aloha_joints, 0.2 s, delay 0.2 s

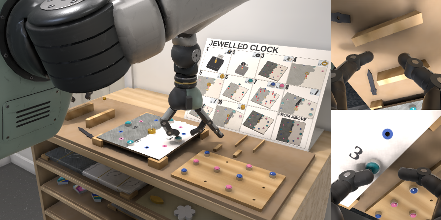R joints 109 22 -122 104 -62 11 -145, 508 -108 53, 0 0 -100, 70 -72 0, 30, tips 0 -25 129, 23 96 135, 0 23 130, -23 97 134. L joints 119 51 -128 111 -70 11 -60, 494 313 92, 0 0 -100, 91 -42 0, 33, tips 0 26 145, 23 -101 131, 0 -25 147, -23 -102 129. Torso joints 707. Base. Camera -210 -577 465, 75 56 -36, 59 -80 -1
[2.079, 0.898, -2.237, 1.929, -1.221, 0.200, -1.045, 0.26, 0.000, 0.026, 0.145, 0.023, -0.101, 0.131, 0.000, -0.025, 0.147, -0.023, -0.102, 0.129, 1.905, 0.386, -2.126, 1.815, -1.083, 0.198, -2.523, 0.24, 0.000, -0.025, 0.129, 0.023, 0.096, 0.135, 0.000, 0.023, 0.130, -0.023, 0.097, 0.134, 0.707, 0.000, 0.000, 0.000]

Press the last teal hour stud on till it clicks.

[2.077, 0.893, -2.237, 1.923, -1.220, 0.202, -1.046, 0.26, 0.000, 0.027, 0.145, 0.023, -0.104, 0.128, 0.000, -0.025, 0.147, -0.023, -0.103, 0.129, 1.874, 0.380, -2.142, 1.787, -1.065, 0.180, -2.543, 0.24, 0.000, -0.024, 0.129, 0.023, 0.102, 0.129, 0.000, 0.023, 0.130, -0.023, 0.102, 0.130, 0.707, 0.000, 0.000, 0.001]
